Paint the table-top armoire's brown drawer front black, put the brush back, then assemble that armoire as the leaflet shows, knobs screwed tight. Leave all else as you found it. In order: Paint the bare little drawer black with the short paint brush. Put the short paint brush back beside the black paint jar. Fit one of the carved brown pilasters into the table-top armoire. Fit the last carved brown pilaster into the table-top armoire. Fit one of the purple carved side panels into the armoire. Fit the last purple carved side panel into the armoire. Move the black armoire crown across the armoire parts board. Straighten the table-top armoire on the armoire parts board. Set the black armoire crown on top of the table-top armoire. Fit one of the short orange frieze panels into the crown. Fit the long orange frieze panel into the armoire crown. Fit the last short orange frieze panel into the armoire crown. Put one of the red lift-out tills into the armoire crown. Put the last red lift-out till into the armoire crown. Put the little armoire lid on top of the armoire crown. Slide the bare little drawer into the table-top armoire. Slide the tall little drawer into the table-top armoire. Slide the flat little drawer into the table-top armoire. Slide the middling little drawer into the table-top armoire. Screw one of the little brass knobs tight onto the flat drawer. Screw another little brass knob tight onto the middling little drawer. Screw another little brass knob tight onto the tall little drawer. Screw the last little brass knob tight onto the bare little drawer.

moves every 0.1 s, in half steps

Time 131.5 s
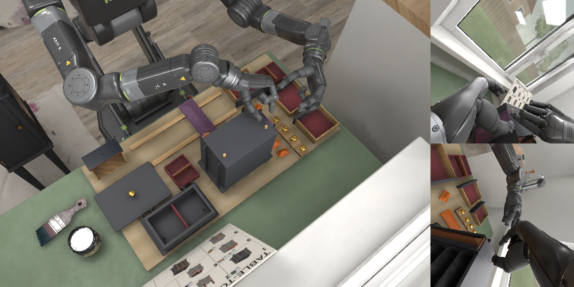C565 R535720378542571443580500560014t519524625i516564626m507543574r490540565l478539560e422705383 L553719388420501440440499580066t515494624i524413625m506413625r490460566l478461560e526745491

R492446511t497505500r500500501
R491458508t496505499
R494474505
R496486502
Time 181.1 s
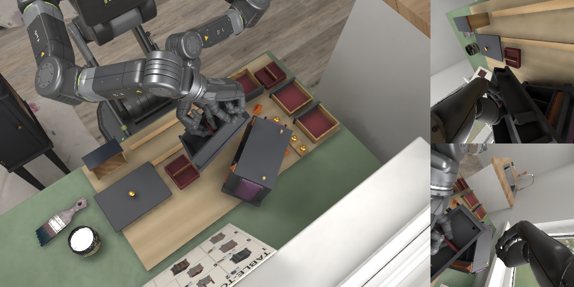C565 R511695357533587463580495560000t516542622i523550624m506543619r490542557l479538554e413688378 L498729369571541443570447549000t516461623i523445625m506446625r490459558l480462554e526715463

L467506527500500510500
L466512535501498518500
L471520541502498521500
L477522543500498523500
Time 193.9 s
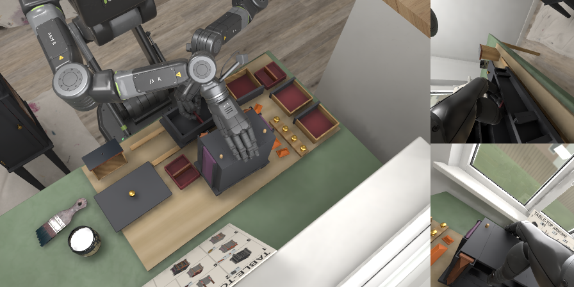C565 R518730362515598486555480419096t514489623i520609623m502605626r486606621l472600604e419698381 L486763399529583452584502554000t516461623i523445625m506446625r490459558l480462554e531743498

hold
R503504512
R498504509501498498500
R496504505502500497500t503524504m502486501r501489503
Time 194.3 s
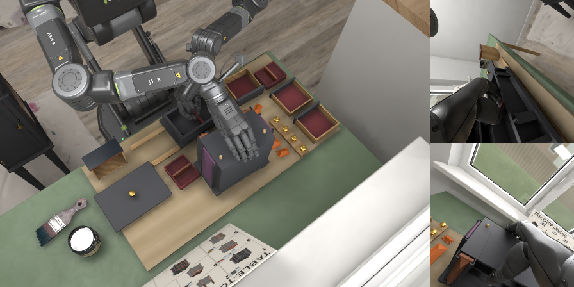C565 R518730362516598487555480419096t514489623i520609623m502605626r486606621l472600604e418699380 L486763399529583452584502554000t516461623i523445625m506446625r490459558l480462554e531743498

R495504504504500495500
R496502502
R496500502502500497500
hold
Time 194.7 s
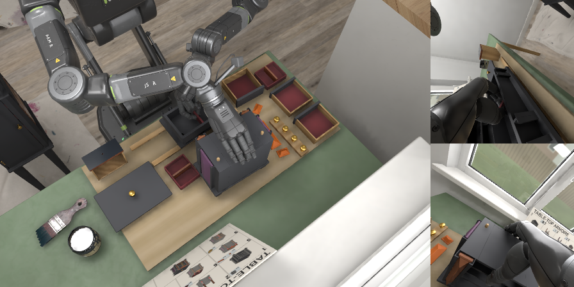C565 R517731361519598489554480418096t515489623i521608623m503605626r487606622l472600604e416700379 L486763399529583452584502554000t516461623i523445625m506446625r490459558l480462554e531743498

Rt500524503i500476505r501491502
hold
hold
hold
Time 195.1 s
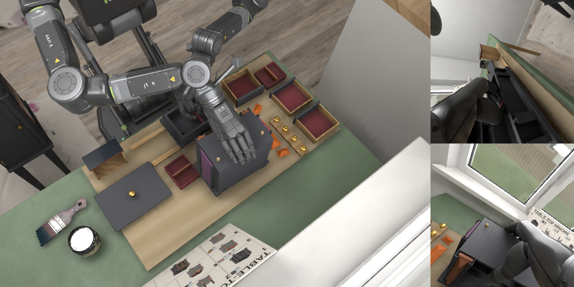C565 R517731361519598489554480418096t515490623i521608623m503605626r487606621l472600604e415700379 L486763399529583452584502554000t516461623i523445625m506446625r490459558l480462554e531743498

Rt500511503i499488504m501493501r500495501
Rt500499500i500499500m500499500r500499500
Rt500499500i500500499m500501500r500501500l500501499
Rt500501500i500501499m500502499r500501500l500502499
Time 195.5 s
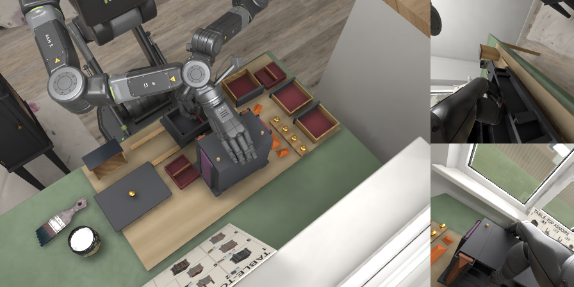C565 R517731361519598489554480418096t515485622i521610622m503606626r487607621l472600604e415700379 L486763399529583452584502554000t516461623i523445625m506446625r490459558l480462554e531743498

Rt501501501i500502499m500502499r500502499l500503498
Rt501500500i500505497m500502498r500502499l500504498
Rt501492497i500507495m500508495r501504497l501507495
Rt500486492i501513488m501509493r501511493l500512491
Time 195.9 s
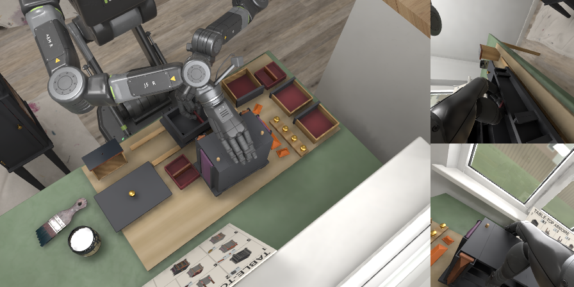C565 R517731361519598489554480418096t515484622i520613621m503610623r487610620l472606601e416700379 L486763399529583452584502554000t516461623i523445625m506446625r490459558l480462554e531743498

Rt500485490i501517483m501513491r501514491l499514489
Rt500492494i501511489m501509494r500509494
Rt499499498i500502498m500505498l499507494
Rt500502501i500495506l500502498
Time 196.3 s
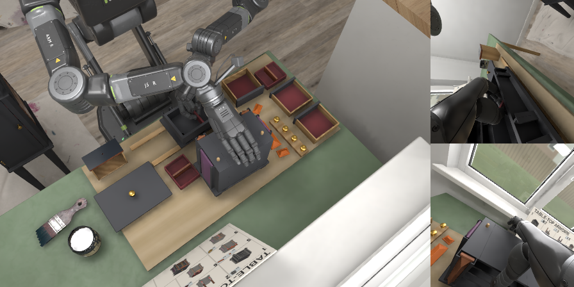C565 R517731361519598489554480418096t515471613i521627608m504622615r488622612l471618592e416700379 L486763399529583452584502554000t516461623i523445625m506446625r490459558l480462554e531743498

Ri500493506
hold
Ri500498502
hold
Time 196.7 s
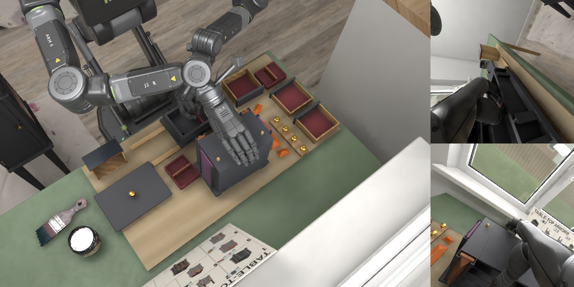C565 R517731361519598489554480418096t515472614i521621614m504622616r487622612l471618591e416700379 L486763399529583452584502554000t516461623i523445625m506446625r490459558l480462554e531743498

hold
hold
hold
hold
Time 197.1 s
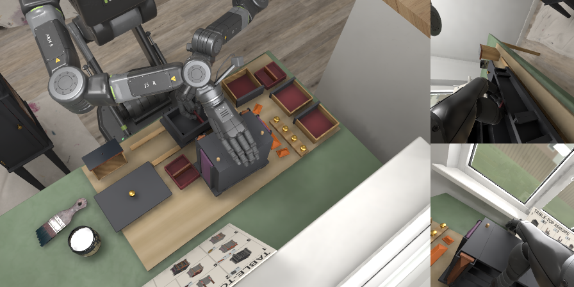C565 R517731361519598489554480418096t515473614i521621615m504622616r487622612l471618591e416700379 L486763399529583452584502554000t516461623i523445625m506446625r490459558l480462554e531743498

hold
hold
hold
hold
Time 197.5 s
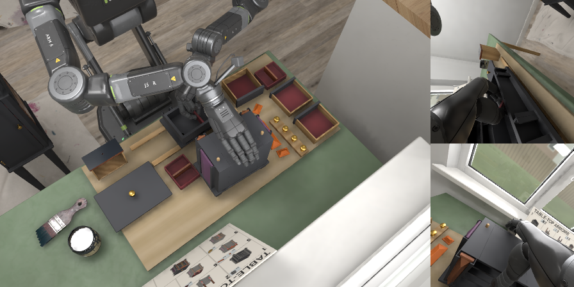C565 R517731361519598489554480418096t515473614i521621615m504622616r487622612l471618591e416700379 L486763399529583452584502554000t516461623i523445625m506446625r490459558l480462554e531743498

R499484502
R499460502
R499438502 L499482502
R496432502 L499458502
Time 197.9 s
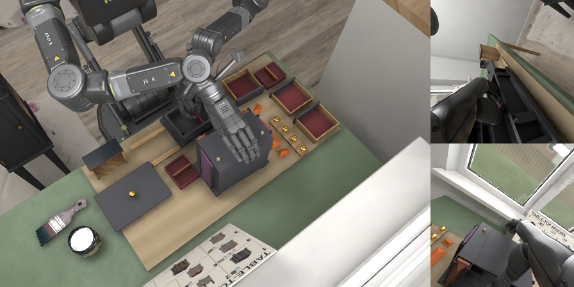C565 R517724361519598489554480418096t515473614i521621615m504622616r487622612l471618591e416697379 L486763399529583452584502554000t516461623i523445625m506446625r490459558l480462554e531743498

R485438496500494497500e486470492 L499440502
R464454488502486491500e451484478 L497434500
R433466469502476484500 L500432497
R405472453502462474500 L500430493500502500500
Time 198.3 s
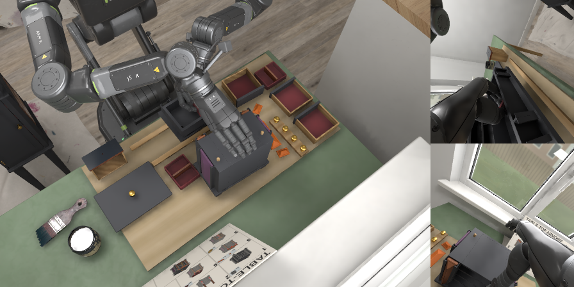C565 R511714358525596491560477423096t516473614i521621615m504622616r487622612l472618591e406694375 L487750399529582451584502554000t516461623i523445625m506446625r490459558l480462554e533738493

R388470443500456467500 L503430490
R383468439498456463500 L507428488500502500500
R391466442493462462500 L510428487500504500500
R399466448491470463500e371522515 L512426487499504502500
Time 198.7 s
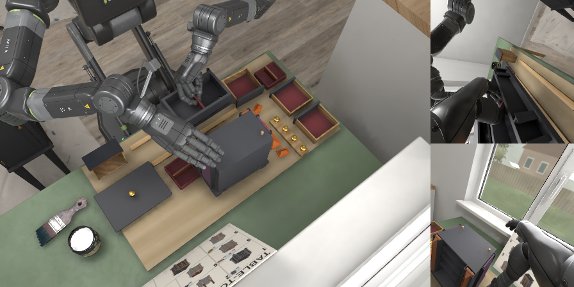C565 R488708346549587500573459444096t515473614i521621615m504622616r487622612l472618591e374702372 L488736396528582451585502552000t516461623i523445625m506446625r490459558l480462554e536730487

R417470460492482471500e405508516 L512426487
R442476474496492485500 L511428486499502502500
R467486487499496494500 L512428487500504500500
R487494498 L512428487500504500500
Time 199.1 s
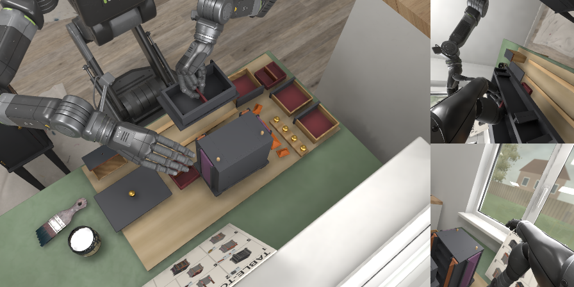C565 R475703340561580502571447453096t515473614i521621615m504622616r487622612l472618591e359703375 L490721393526583450586503550000t516461623i523445625m506446625r490459558l480462554e537721481

R497498500500500500500 L511434488
L507446490499502502500
L505460496
R499496504 L502480501
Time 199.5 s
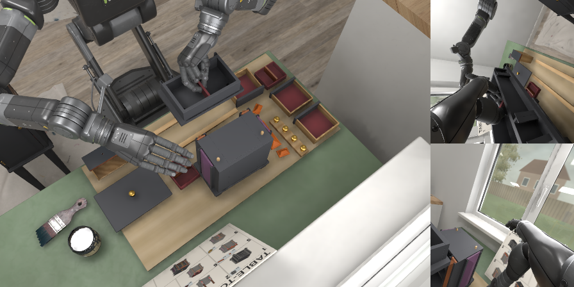C565 R475703340561579502571447453096t515473614i521621615m504622616r487622612l472618591e359703375 L492710390525583449587504549000t516461623i523445625m506446625r490459558l480462554e537714476

L500494503
hold
hold
hold
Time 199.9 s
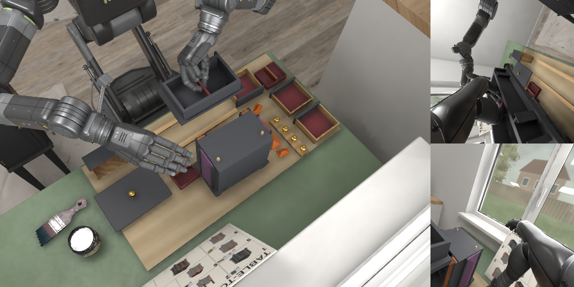C565 R475703340561580502571447453096t515473614i521621615m504622616r487622612l472618591e359703375 L492710390525583449587504549000t516461623i523445625m506446625r490459558l480462554e537714476

hold
R502498504
R504498505
R504498505
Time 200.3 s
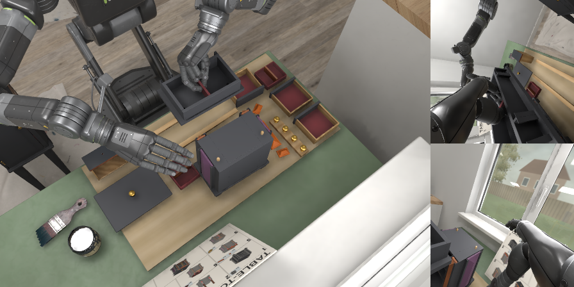C565 R475703340561580502571447453096t515473614i521621615m504622616r487622612l472618591e359703375 L492710390525583449587504549000t516461623i523445625m506446625r490459558l480462554e537714476

hold
R502496504
hold
hold
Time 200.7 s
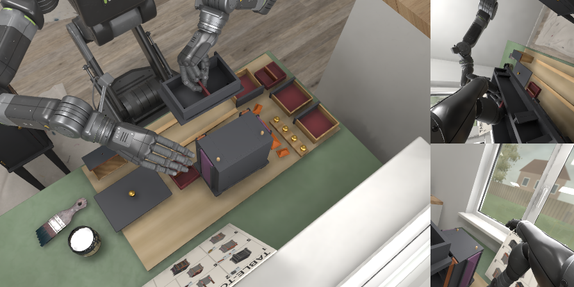C565 R476703340561580502571447453096t515473614i521621615m504622616r487622612l472618591e359703375 L492710390525583449587504549000t516461623i523445625m506446625r490459558l480462554e537714476

L516496482
L533496460
L543498447
L543498447
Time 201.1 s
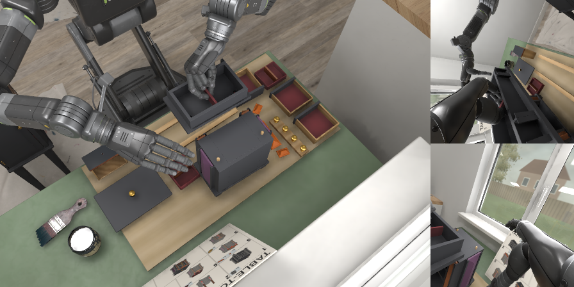C565 R476703340561580502571447453096t515473614i521621615m504622616r487622612l472618591e359703375 L497710383525583450587504549000t516461623i523445625m506446625r490459558l480462554e536713473

L543498447500502500500
L544498448
L545496447
L543498447
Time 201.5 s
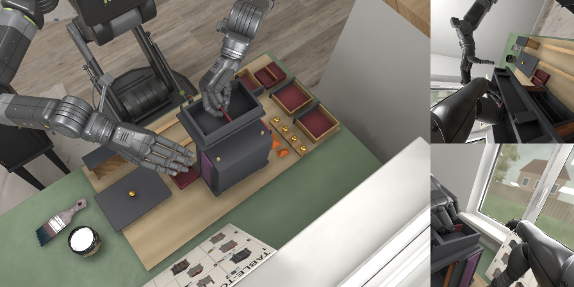C565 R476703340561580502571447453096t515473614i521621615m504622616r487622612l472618591e359703375 L507711370524583450588504548000t516461623i523445625m506446625r490459558l480462554e532709468

L541498449
L537502455498500499500
L523510472
L511516488
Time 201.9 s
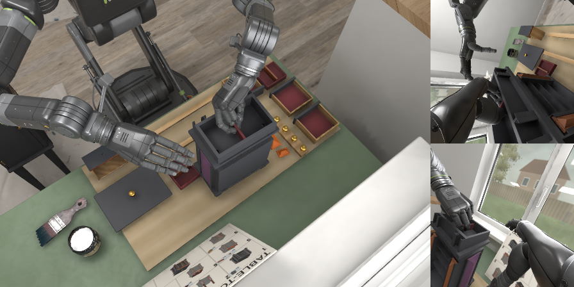C565 R476703340561580502571447453096t515473614i521621615m504622616r487622612l472618591e359703375 L514712361524583450588504548000t516461623i523445625m506446625r490459558l480462554e528706463

L504512501
hold
hold
hold
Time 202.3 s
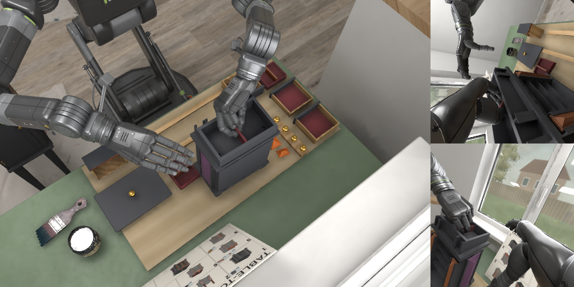C565 R476703340561580502571447453096t515473614i521621615m504622616r487622612l472618591e359703375 L514714360524583450588504548000t516461623i523445625m506446625r490459558l480462554e528707463

hold
L499510504
L499524504
L499528504
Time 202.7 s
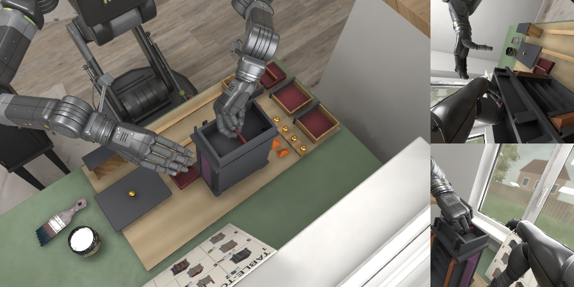C565 R475703340561580502571447453096t515473614i521621615m504622616r487622612l472618591e359703375 L514717360524583450588504548000t516461623i523445625m506446625r490459558l480462554e528709463

L500520503
L500510503
hold
hold
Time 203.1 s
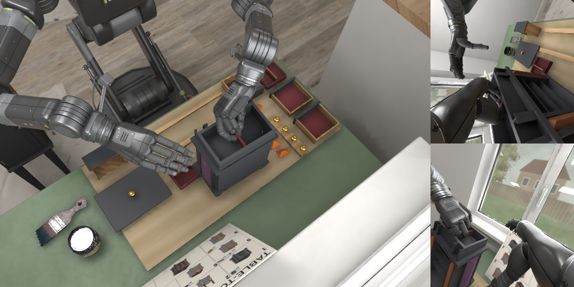C565 R476703340561580502571447453096t515473614i521621615m504622616r487622612l472618591e359703375 L514720360524583449588504548000t516461623i523445625m506446625r490459558l480462554e528711464

L499502504
L499506504
hold
hold
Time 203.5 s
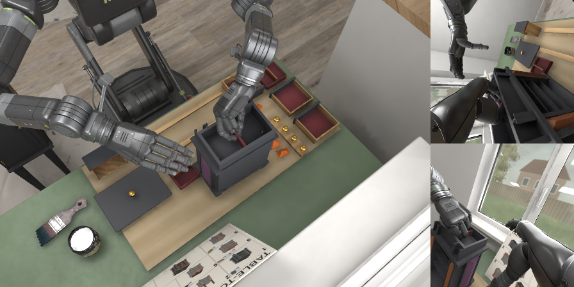C565 R476703340561580502571447453096t515473614i521621615m504622616r487622612l472618591e359703375 L514720360524582449588504548000t515461623i523445625m506446625r490459558l480462554e528711464

hold
hold
hold
L500502503
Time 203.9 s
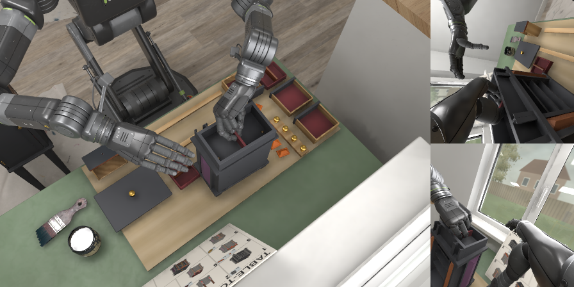C565 R476703340561580502571447453096t515473614i521621615m504622616r487622612l472618591e359703375 L514720360524582449588504548000t515461623i523446625m506446625r490459558l480462554e528711464

L500498503
L499494502
L499490502498500499500
hold
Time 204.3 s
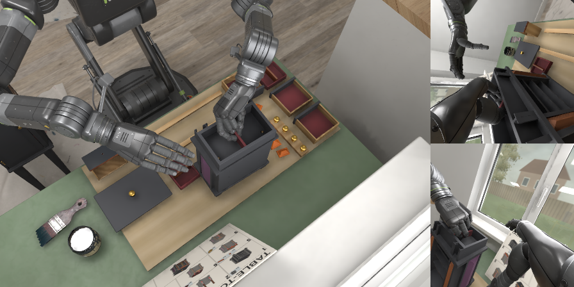C565 R476703340561580502571447453096t515473614i521621615m504622616r487622612l472618591e359703375 L514720360525583450588503548000t516461623i523445625m506446625r490459558l480462554e528711464

hold
L499492504
hold
hold
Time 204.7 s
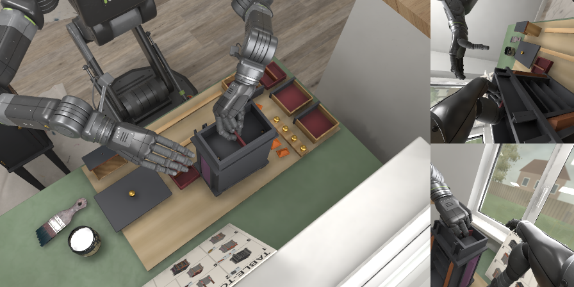C565 R476703340561579502571447453096t515473614i521621615m504622616r487622612l472618591e359703375 L514719360525582449588503548000t516461623i523445625m506446625r490459558l480462554e528711464

L500496503
hold
hold
L499492504
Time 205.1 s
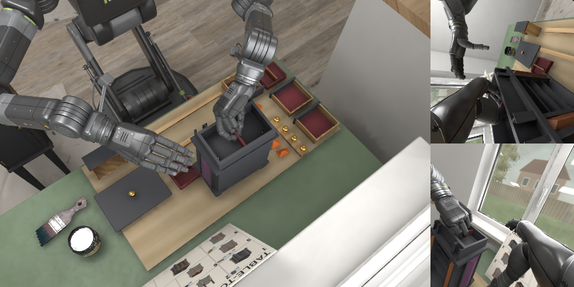C565 R476703340561580502571447453096t515473614i521621615m504622616r487622612l472618591e359703375 L514719360525582449588503548000t516461623i523445625m506446625r490459558l480462554e528710464

L499488504
L500488503
hold
hold
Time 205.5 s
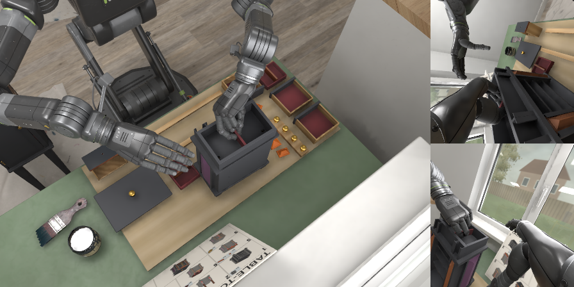C565 R476703340561580502571447453096t515473614i521621615m504622616r487622612l472618591e359703375 L514718360525582449588503548000t516461623i523445625m506446625r490459558l480462554e528710464

hold
hold
hold
hold
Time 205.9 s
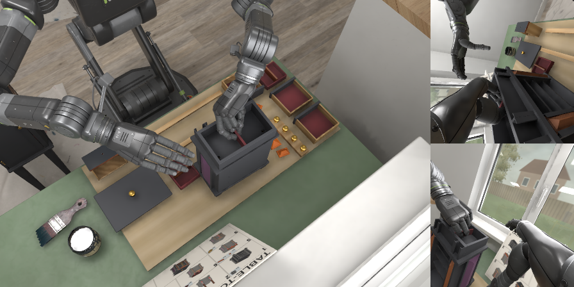C565 R476703340561580502571447453096t515473614i521621615m504622616r487622612l472618591e359703375 L514718360525582449588503548000t516461623i523445625m506446625r490459558l480462554e528710464

L499502504
L499508504
L500512503
L499510502
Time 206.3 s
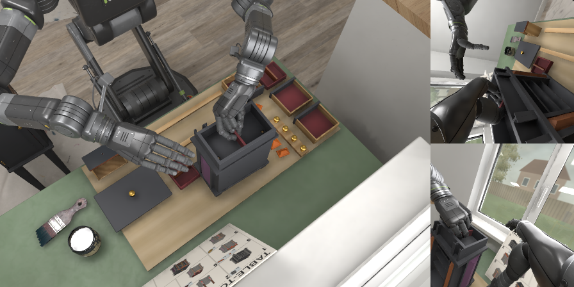C565 R476703340561580502571447453096t515473614i521621615m504622616r487622612l472618591e359703375 L514720360525582449588504548000t516461623i523445625m506446625r490459558l480462554e528711464

L500510503
L500512503
hold
hold
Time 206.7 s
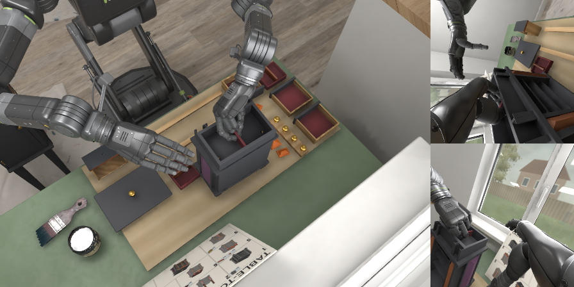C565 R475703340561579502571447453096t515473614i521621615m504622616r487622612l472618591e359703375 L514720360525582448588504548000t515461623i523446625m506446625r490459558l480462554e528712464

hold
hold
hold
hold
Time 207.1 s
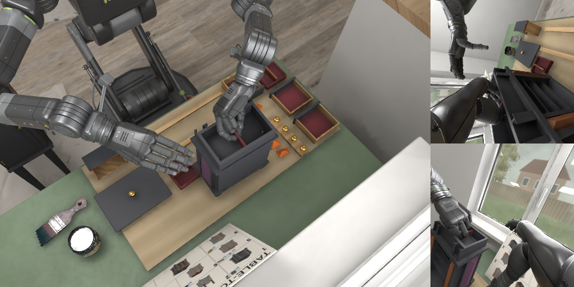C565 R476703340561580502571447453096t515473614i521621615m504622616r487622612l472618591e359703375 L514720360525582448588504548000t515461623i523446625m506446625r490459558l480462554e528712464

hold
Ri500499500m500498500
Rt500503502i498496503m500481503r500491503l500499501
Rt500508506i496491507m500445494r500459505l501481512
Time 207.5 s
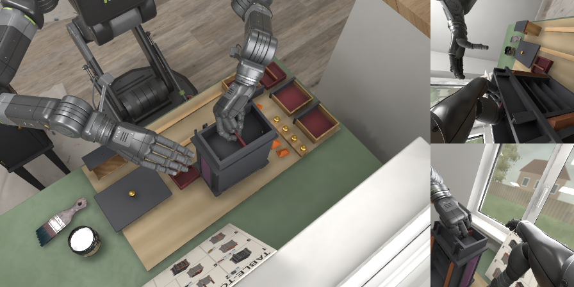C565 R476703340561580502571447453096t515473614i521620615m504617617r487620612l472618591e359703375 L514720360525582448588504548000t515461623i523446625m506446625r490459558l480462554e528712464

Rt498513508i495485509m502431473r501426480l505441510
Rt498513507i496488506m502445460r502431456l507424483
Rt501508504r501460452l505444459
Rt501504502m501493485r501489474l503477459
